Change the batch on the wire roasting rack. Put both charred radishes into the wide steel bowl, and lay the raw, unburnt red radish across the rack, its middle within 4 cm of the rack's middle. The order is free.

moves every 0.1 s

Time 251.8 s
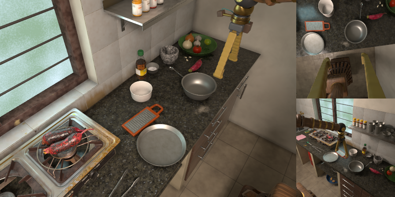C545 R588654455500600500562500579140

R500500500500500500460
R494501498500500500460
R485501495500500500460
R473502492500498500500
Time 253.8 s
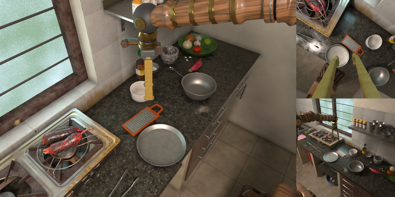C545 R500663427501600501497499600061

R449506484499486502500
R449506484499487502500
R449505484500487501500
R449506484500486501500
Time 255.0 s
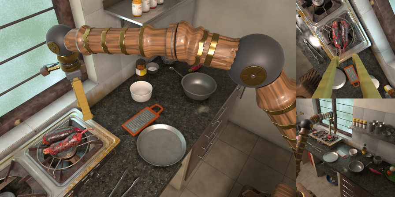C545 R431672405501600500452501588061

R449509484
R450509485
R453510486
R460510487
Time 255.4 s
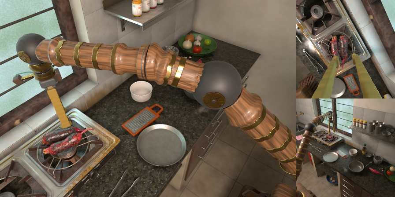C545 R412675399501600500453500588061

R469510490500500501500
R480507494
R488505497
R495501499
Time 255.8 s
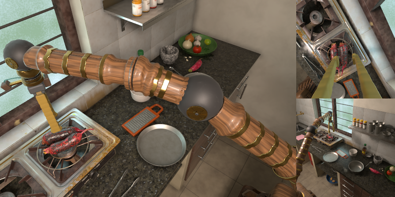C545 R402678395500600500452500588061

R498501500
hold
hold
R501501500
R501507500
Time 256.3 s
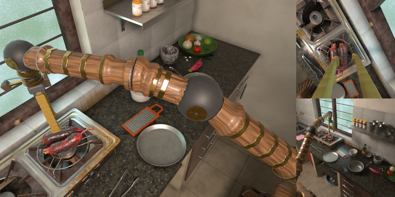C545 R402679395500600500453500588061

R500515500500501500500
R499522501500502500500
R500524501500502500500
R500521501
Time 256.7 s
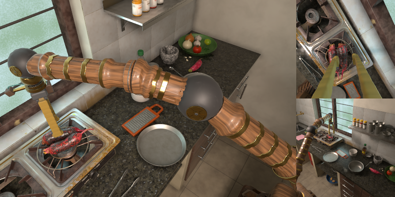C545 R402687396500600500454500589061

R500516501
R498509505
R496503508
R496501509
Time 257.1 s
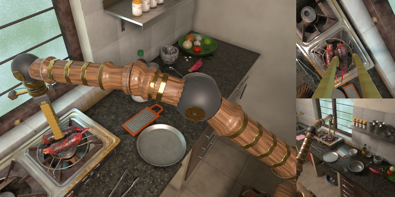C545 R401692398500600500455500589061

R496501508
R498504504
R501510498
R503512496
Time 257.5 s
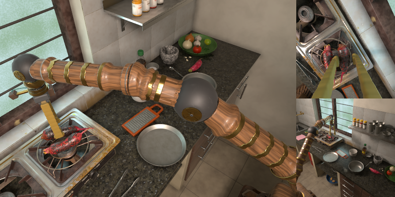C545 R400694399500600500455500589061

R502511497500500500460
R501508499500500500460
R500505500500500501460
hold
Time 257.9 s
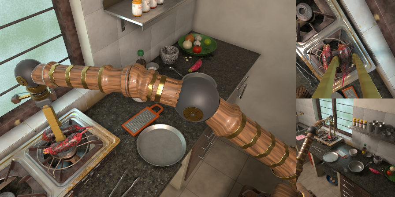C545 R401698398500600500455500589058

R500500500500500500460
R500499500500500500460
R500499500500500500460
R500499500500500500490
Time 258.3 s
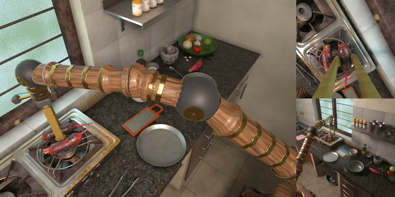C545 R401698398500600500455500589046

R500499500500500500490
R501499500500500500490
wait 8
R500498500
hold
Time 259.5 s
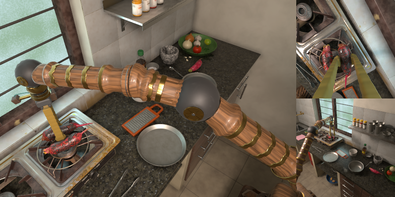C545 R401698398500600500455500589046

hold
hold
R500491500
R501482500
R503470501
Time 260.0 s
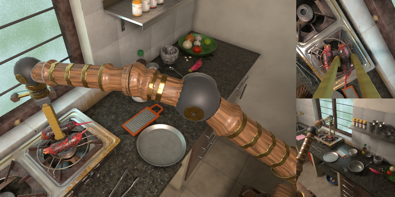C545 R401696398500600500455500589046

R507463504
R522463511
R536470518500500499500
R545477522
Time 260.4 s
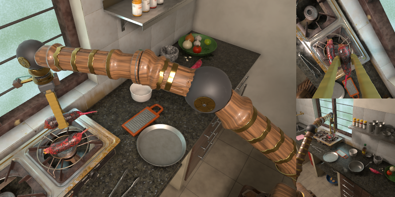C545 R410680403500600500455500589046

R548485523501500498500
R551491524502499497500
R551495523502499496500
R551497524502499495500
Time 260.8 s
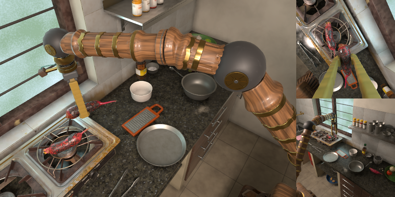C545 R431677413502600502454500589046

R551499524502500495500
R551500523502500496500
R551500523502499496500
R551501523502499495500
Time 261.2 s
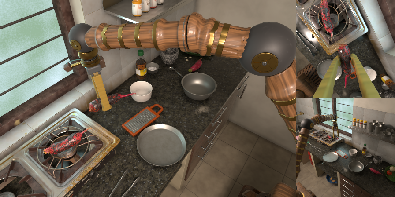C545 R453677423507600504453500588046

R551502524503499495500
R550502524503499496500
R550502524502500496500
R550503523502500495500
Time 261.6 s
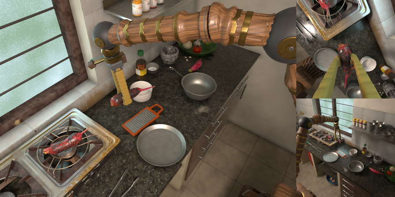C545 R475678434512599507452500588046

R551503524502499495500
R550503524503499496500
R550504525502499496500
R549503525502499495500
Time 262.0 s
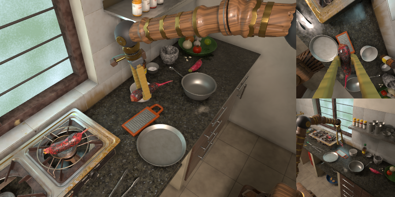C545 R497680445517598510451500587046

R549504526502500495500
R549504526503500496500
R548504527503499496500
R548505529503499496500
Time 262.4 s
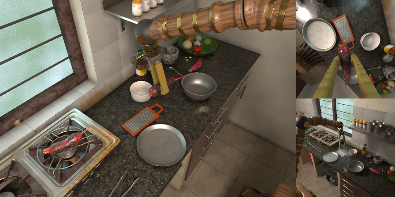C545 R516682455521597512451500587046

R547505530502499496500
R546505530502499495500
R545505532503500495500
R544506533503500496500
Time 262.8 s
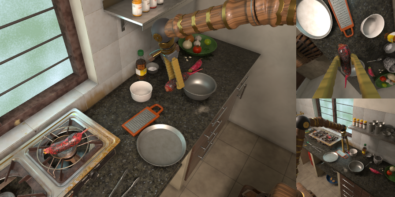C545 R539685469527595515450500587046

R543507534503499496500
R543509535503499496500
R542510536503499496500
R541513535502499496500
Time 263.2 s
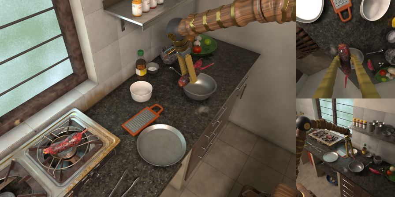C545 R557690484531593518449500586046

R539515535502500497500
R537518534502500498500
R533520532
R524520524
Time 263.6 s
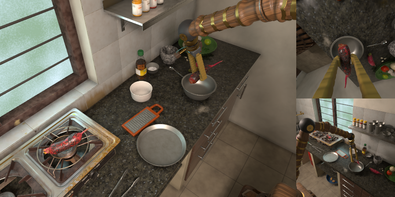C545 R574698499533592519449501586046

R515518516
R507511508
hold
R499499501
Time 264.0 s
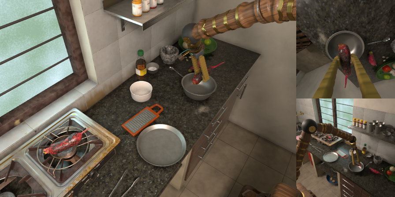C545 R578703503533592520449500586046

hold
hold
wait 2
R499500500
hold
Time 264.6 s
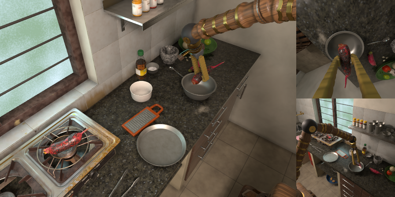C545 R577703503533592520449500586046

hold
hold
R500509500
R500521500
R500532499
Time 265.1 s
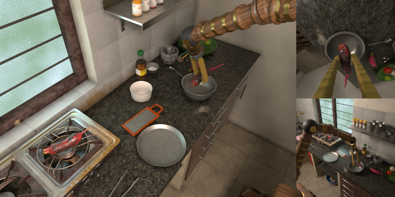C545 R577706503534592520449500586046

R499537499
R500535499
R500527500500500500514
R500519500
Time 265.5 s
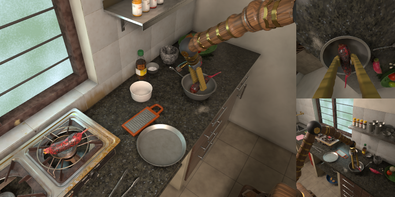C545 R577722503534592520449500586046

R500513500
R499506500
hold
R500500500
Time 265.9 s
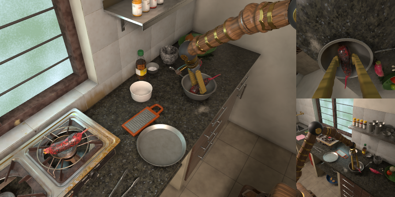C545 R577726503534592520449500586059

hold
hold
hold
R498493498
R495485497
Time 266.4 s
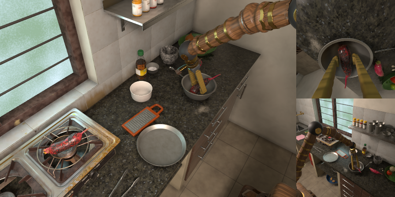C545 R577725503534592520449500586060

R491475495
R488469492500500500510
R482463487500500501500
R476460483499500501500
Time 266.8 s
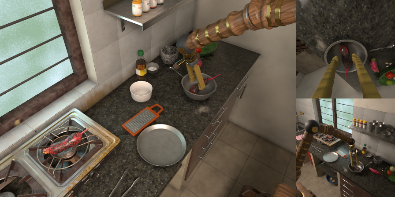C545 R573714500533592520449500586060

R469464477498500502500
R465471471498500503500
R461477468498500503500
R461482467497501503500
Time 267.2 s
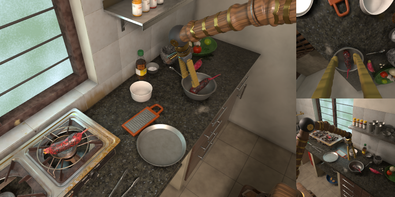C545 R556699487530593519448499585070

R460485466496501504500
R459487465497500505500
R459489465497500505500
R459491465496500505500
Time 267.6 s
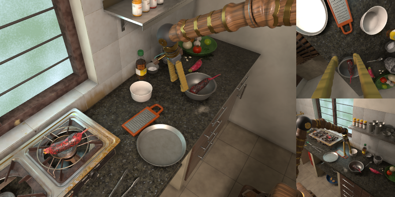C545 R539693472525596516449499586070

R458492466496500504500
R458492467497501504500
R457492466497501505500
R457492467497500505500
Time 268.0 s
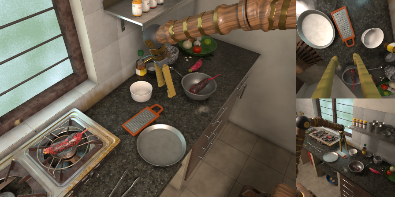C545 R521689457520597512449499586070

R456493468496500505500
R456493468496500505500
R456493468497500505500
R455493469497500505500
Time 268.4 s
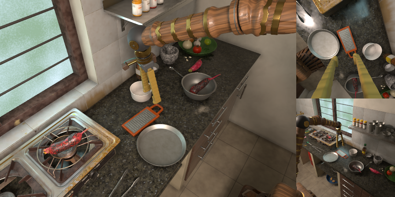C545 R502686443514599509449500586070

R455494469497500505500
R455494469497500505500
R455494469496501505500
R455494470496501505500
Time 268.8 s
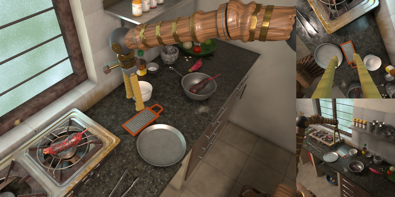C545 R482683429508600505449500586070

R454495470497500505500
R455495470497500505500
R455495469497500505500
R455495470498500504500
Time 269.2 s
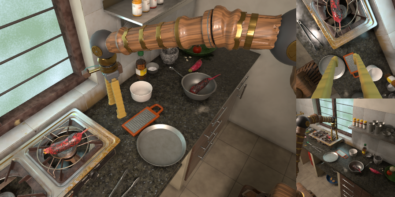C545 R463680416503600502449500586070

R454495469
R454496470499500502500
R455497470
R455497470
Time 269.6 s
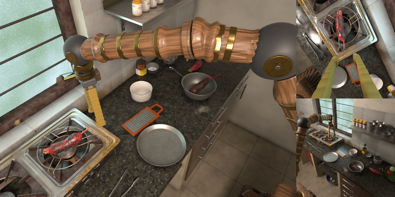C545 R445679404501600501449500586070

R455498470
R455499470
R456500471
R458500472
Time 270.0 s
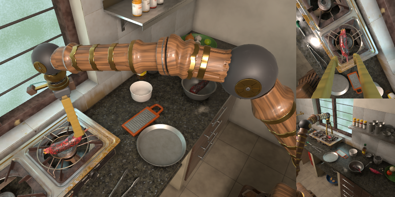C545 R423678389501600501449500586070

R466501477
R475502483
R484503490
R492502495
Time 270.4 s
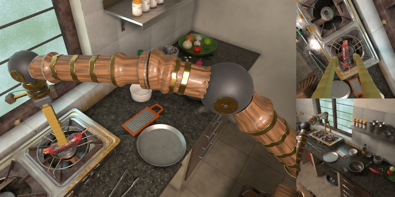C545 R412678381501600501449500586070

R497501499
hold
R500500500
hold
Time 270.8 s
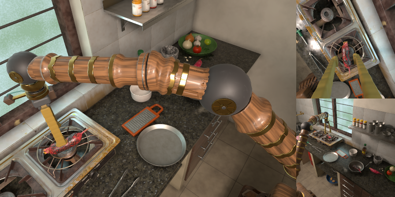C545 R411679381500600500449500586070

R501501500500500500503
R502506500
R502512501
R503518501
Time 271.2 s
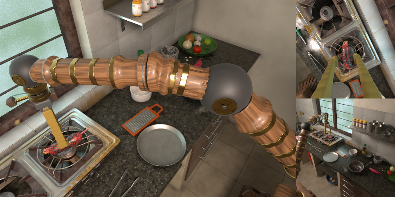C545 R412682381500600500449500586073

R503522501
R502523501
R501523501
R500521500
